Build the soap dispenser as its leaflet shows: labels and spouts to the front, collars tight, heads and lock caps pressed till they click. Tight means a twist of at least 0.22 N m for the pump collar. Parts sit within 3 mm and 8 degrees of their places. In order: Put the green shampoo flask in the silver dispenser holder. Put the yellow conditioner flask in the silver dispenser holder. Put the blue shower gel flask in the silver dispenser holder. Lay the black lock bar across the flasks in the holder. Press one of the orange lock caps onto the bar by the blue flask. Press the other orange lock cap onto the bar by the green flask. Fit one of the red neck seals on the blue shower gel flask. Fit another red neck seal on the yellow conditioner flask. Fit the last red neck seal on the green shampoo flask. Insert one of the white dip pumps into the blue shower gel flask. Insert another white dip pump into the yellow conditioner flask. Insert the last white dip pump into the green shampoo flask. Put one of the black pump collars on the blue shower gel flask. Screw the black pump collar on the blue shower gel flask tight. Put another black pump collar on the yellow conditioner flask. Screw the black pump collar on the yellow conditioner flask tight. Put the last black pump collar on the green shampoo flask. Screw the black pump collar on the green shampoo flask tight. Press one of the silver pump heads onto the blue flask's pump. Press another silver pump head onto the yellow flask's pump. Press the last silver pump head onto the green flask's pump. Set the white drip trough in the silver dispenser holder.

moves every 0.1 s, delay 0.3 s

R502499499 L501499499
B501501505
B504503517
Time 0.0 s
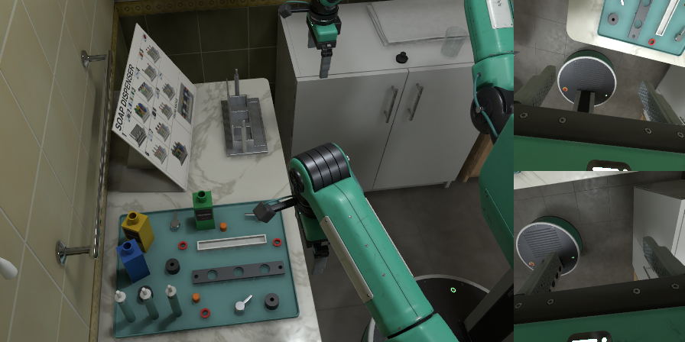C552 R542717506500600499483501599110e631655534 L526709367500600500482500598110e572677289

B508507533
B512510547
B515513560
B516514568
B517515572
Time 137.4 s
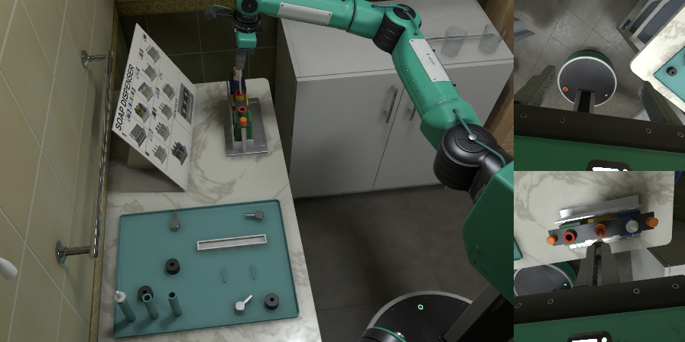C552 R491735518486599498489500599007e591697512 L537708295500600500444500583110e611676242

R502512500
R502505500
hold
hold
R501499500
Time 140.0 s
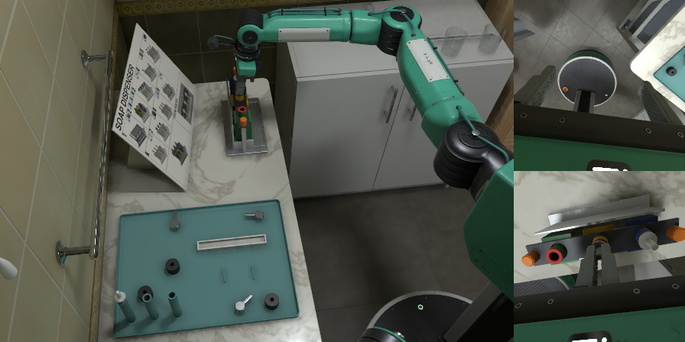C552 R491756519485599499490500600007e592699512 L537709295500600500443500583110e611676242

hold
R501499500
hold
hold
hold
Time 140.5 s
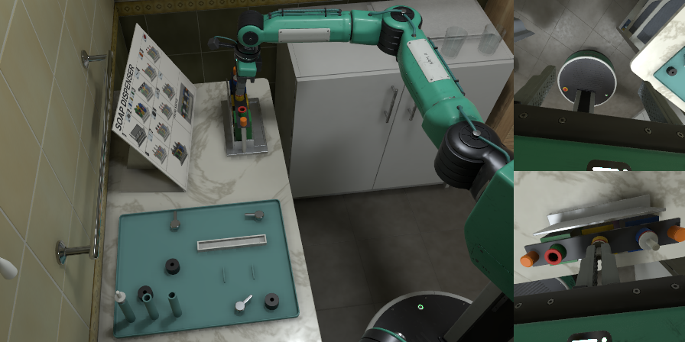C552 R491756519485599499490500600007e592699512 L537709295500600500443500582110e611676242

hold
hold
R501499500500500500514
R501499500500500500512
hold
R502499499
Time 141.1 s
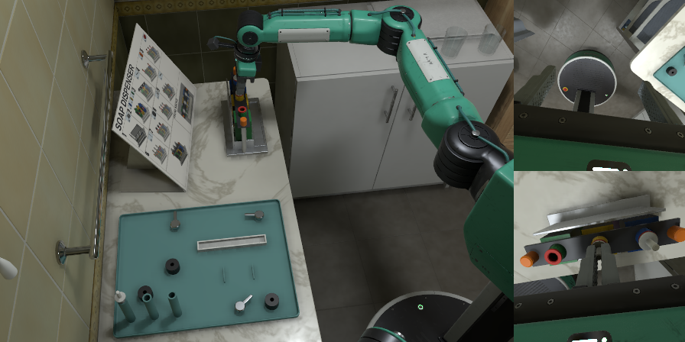C552 R491756519485599499490500600017e592699512 L537709295500600500444500583110e611676242

R502494499
R502483500
R499475494500500501500
R496476482500502501500
R491481467500503502500
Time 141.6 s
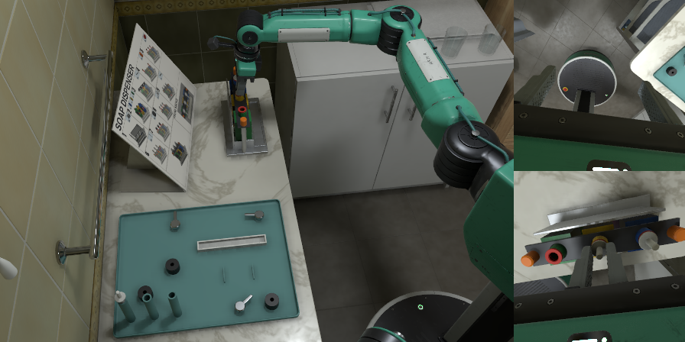C552 R491753519485599499490500600019e592698512 L537709295500600500444500583110e611676242

R487487455500505503500
R486491449499506504504
R485493447499507504500
R485495447499507504500e479504495
R485496447500507504500
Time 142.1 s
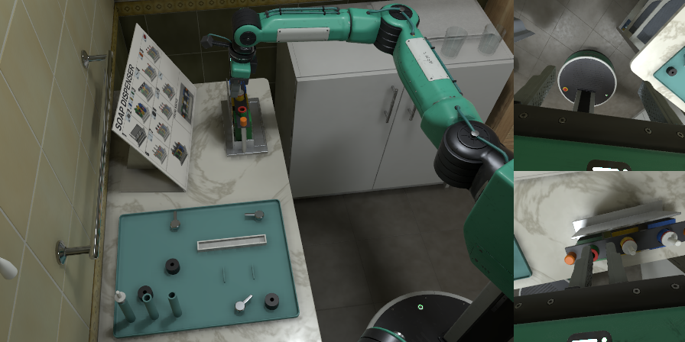C552 R485745501481598500497500600023e588697511 L537709295500600500443500582110e611676242

R485496447500507505500
R485496446500508505500
R485496447500509505500
R484497447500509505500
R484498447500509506500
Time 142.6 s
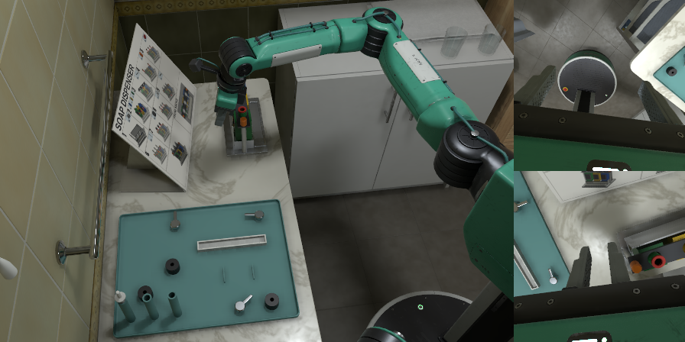C552 R476743474474597503511500599023e576698508 L537709295500600500444500583110e611676242

R484497448500509506500
R485498448501509505505
R485498448501509505500
R484498448501509506496
R484498448502509506500
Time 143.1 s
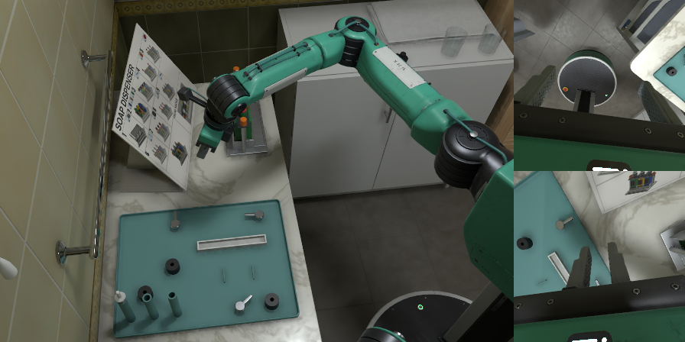C552 R467743447467594510528500596028e558699499 L537709295500600500444500583110e611676242

R484499449502509505500
R484499448502509505500e458505460
R484499448502509505500e460503456
R484498449502509505500e463502454
R484500449502508505500
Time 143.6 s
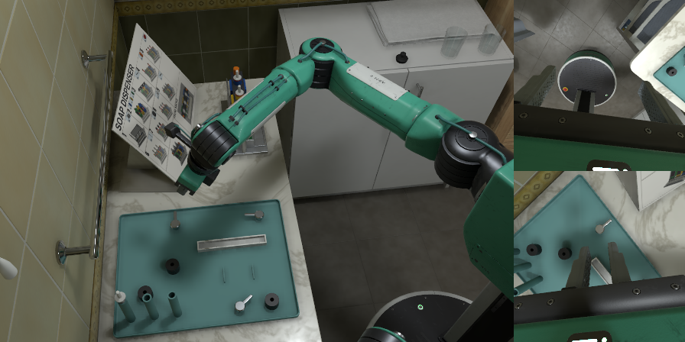C552 R457743419461590519543500590024e537703482 L537709295500600500444500583110e611676242

R484500448502508505500
R484501448502508504500
R483501449502508504500
R483501449503507504500
R483501449503507504500e481500437
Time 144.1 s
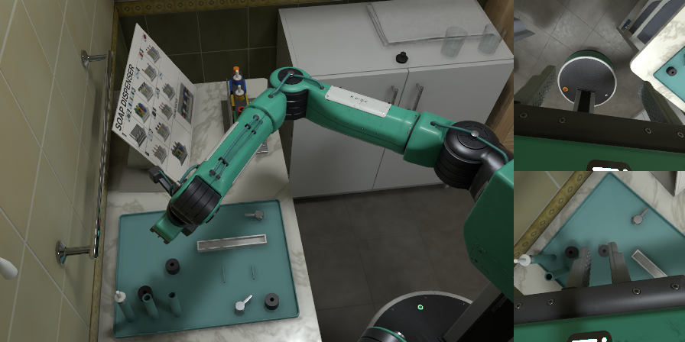C552 R448744393458586529557500582024e519704456 L537709295500600500444500583110e611676242

R482502450502506504500e485498437
R481504453502505503500
R483505462502504502500
R486506474501503502500
R490505486500502502500
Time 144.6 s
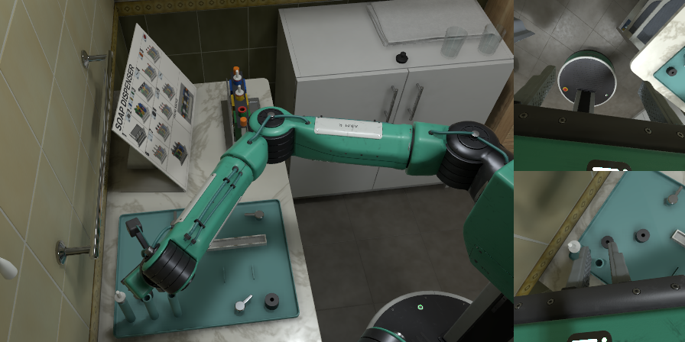C552 R438746367458582538567499575024e510705425 L537709295500600500443500582110e611677242

R496502495
R500499499
hold
hold
R499504503
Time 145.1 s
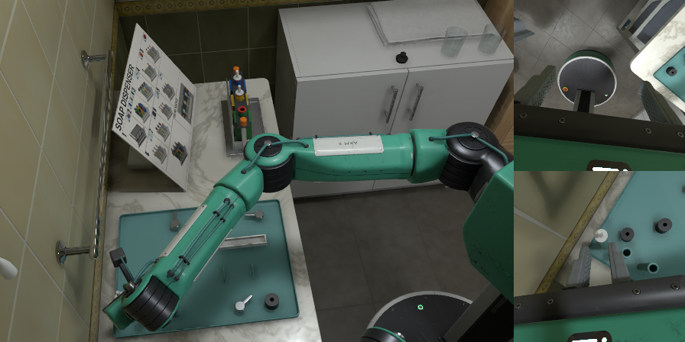C552 R433748359458581541569500572024e510706414 L537709295500600500444500583110e611676242

R496510507
R494515510
R492517510
R492517509
R493515507500499500500
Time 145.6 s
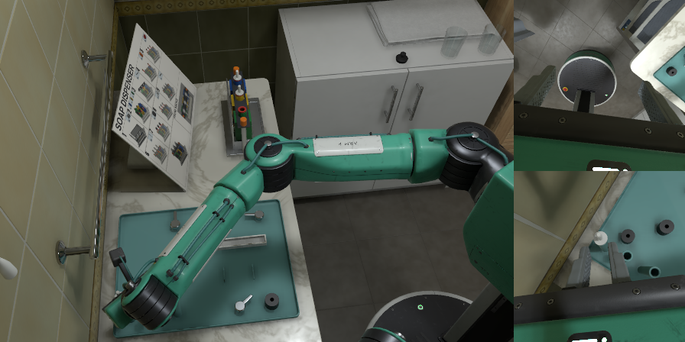C552 R431752361458581541569500572024e510708415 L537709295500600500443500582110e611676242

R495511506
R497507504
R500503502
hold
hold
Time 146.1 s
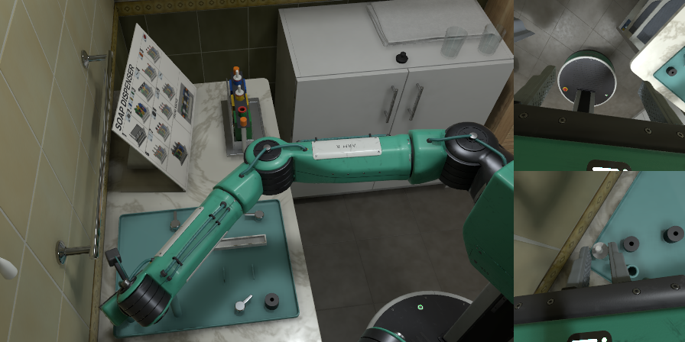C552 R427760365458581540569500573024e510711415 L537709295500600500444500583110e611676242

R501498500500500500476
hold
hold
hold
hold
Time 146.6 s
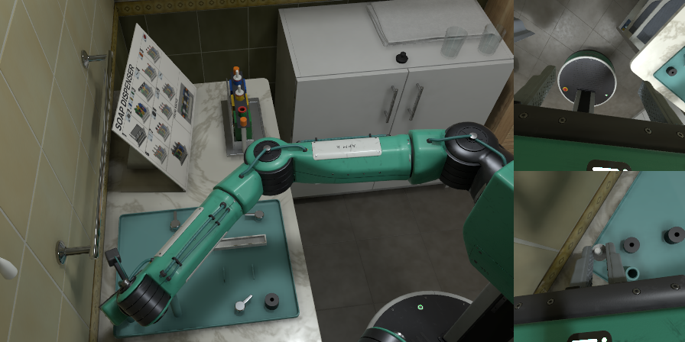C552 R427760365458581540569500573007e510712415 L537709295500600500444500583110e611676242

hold
R502485500e499490496
R502470500e499486497
R502454500e498481495
R502448501e499480495
R501446500e499477494
R503454502501501500500e501480495
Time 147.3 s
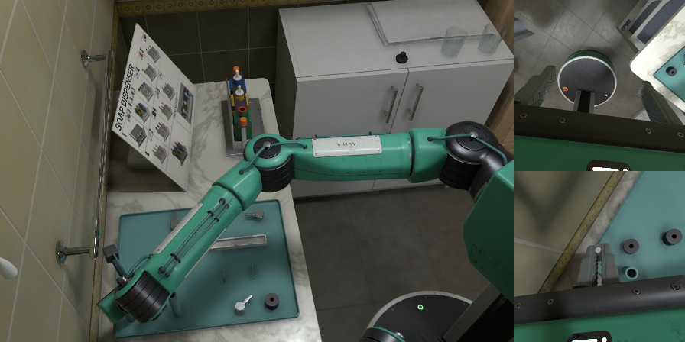C552 R427753365457581540569500573007e510706416 L537709295500600500444500583110e611676242

R508467513
R513477526
R519485540500501500500
R524489548500502500500
R526491552500502500500e511500553
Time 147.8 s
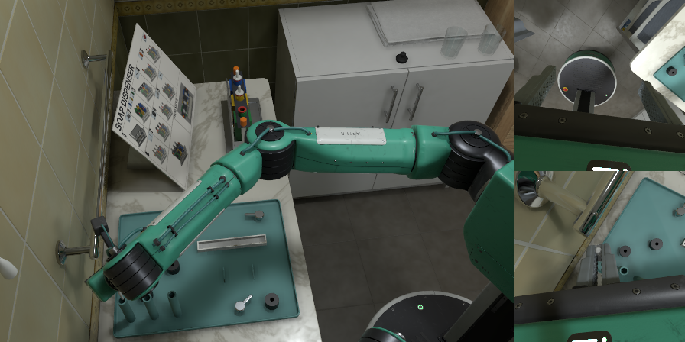C552 R429731369458581541569499572007e510698421 L537709295500600500444500583110e611676242

R527491552500502500500e513499551
R527491552500503499500e516501549
R526491552500503499500e518500546
R526494552500503499500e520501544
R526492552e523500544
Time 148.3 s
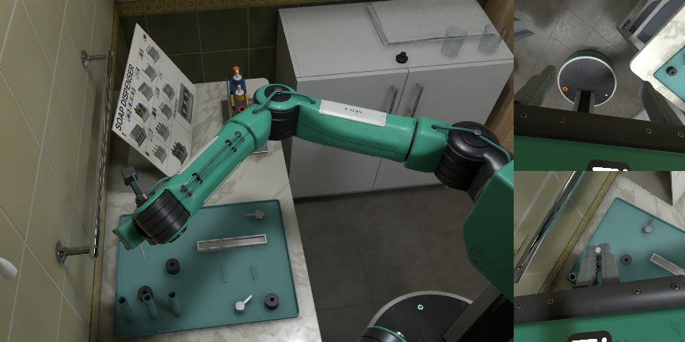C552 R440725394458581542571500571007e516697449 L537708295500600500444500583110e611676242

R526492552500502500500
R526493552500503500500
R526493552500503500500
R526493552500503499500
R526493552500503499500
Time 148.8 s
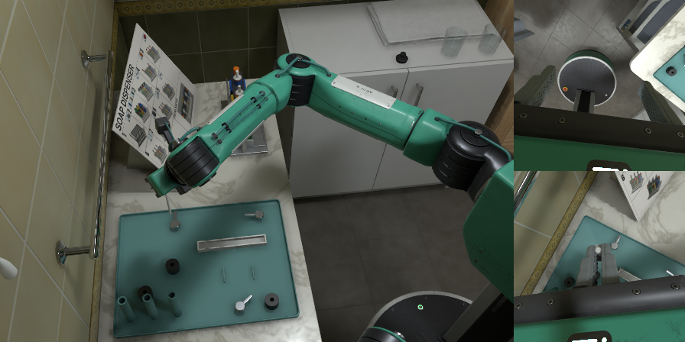C552 R453722421460581543573500568007e530698474 L537708295500600500444500583110e611676242

R526493552501503500500
R526494551501502500500
R526494552500502500500
R526494552500503500500
R526494552500503500500
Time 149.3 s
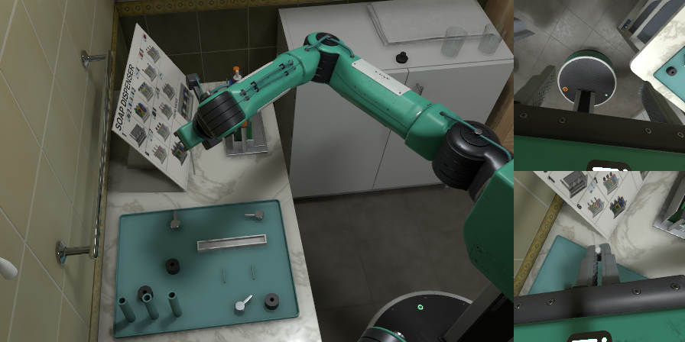C552 R466719448462581545576500565007e549700493 L537709295500600500444500583110e611676242

R526495551500502500500e540507522 Le499501501
R525496551500502500500
R525497552500502500500
R525498552501502500500
R525501548501502500500e537506511
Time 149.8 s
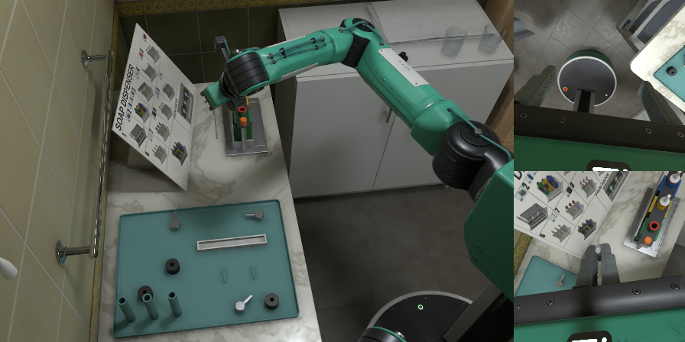C552 R479717475464581546579500562007e571702506 L537709295500600500443500583110e611676242

R523503543e533507508
R515507529500501500500
R509509516
R504506506
hold
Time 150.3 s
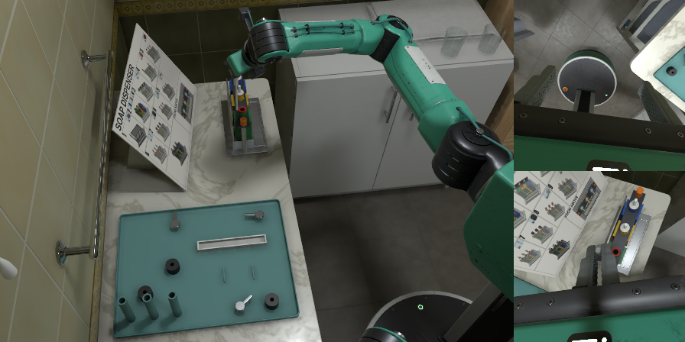C552 R491718500465581547581500559007e590705512 L538708295500600500444500583110e611676242

hold
hold
R502507499
R501516500499500500500
R501523500
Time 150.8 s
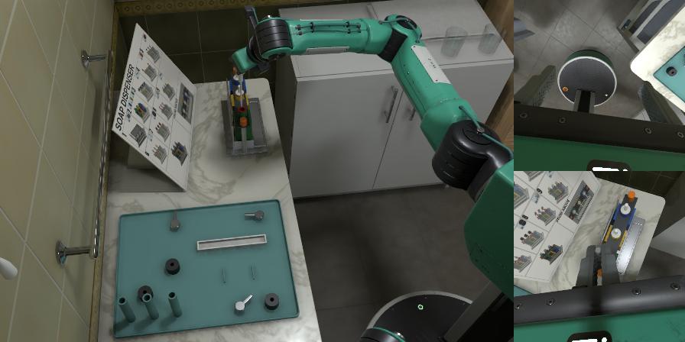C552 R492720503465581547581500559007e592705512 L537709295500600500444500583110e611676242

R502527500499500499500
R502531500
R502531500e505503501
R502529499e502503500
R502524499e501502500
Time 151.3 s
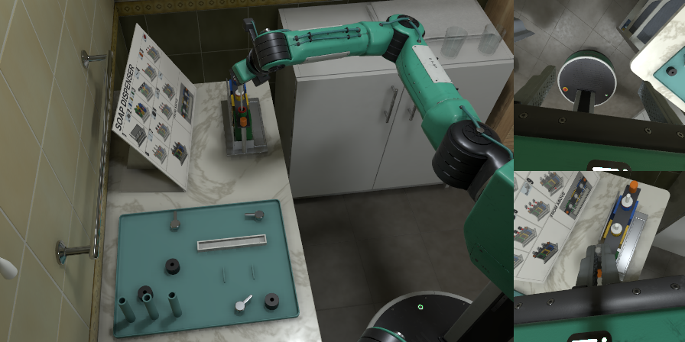C552 R492733503466582547581500559007e595705512 L537709295500600500444500583110e611676242

R501517499e500500500
R502513499e500501500
hold
R502501500
hold
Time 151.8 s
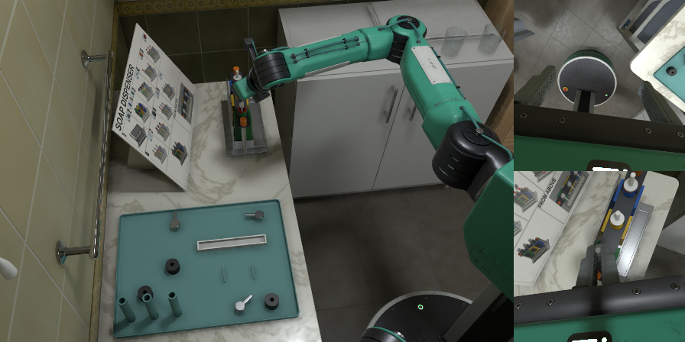C552 R492745503466582547581500559007e597706513 L537708295500600500444500583110e611676242

hold
R501499500
R502500501
R502501501499499500500
R502503500
R502504500
R502504500
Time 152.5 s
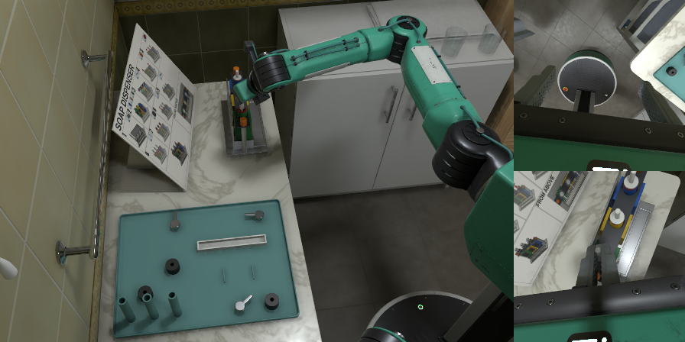C552 R492746503466582546581500559007e597706513 L537709295500600500443500583110e611676242

R501505500
R501505499
R501505499
R502504500
R502504500
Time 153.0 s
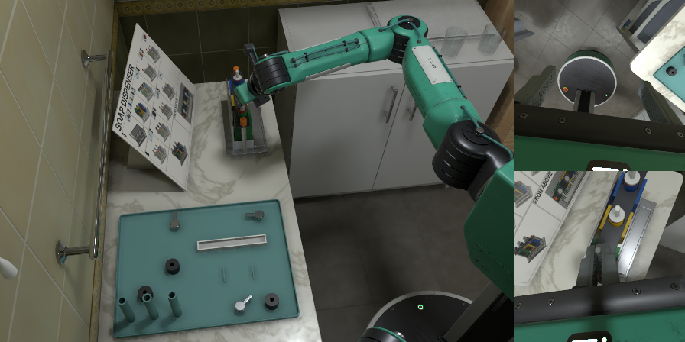C552 R492749503466582546580500559007e598706513 L537709295500600500443500583110e611676242

R502505500
R501505499
R501505499
R501504500
R502504500
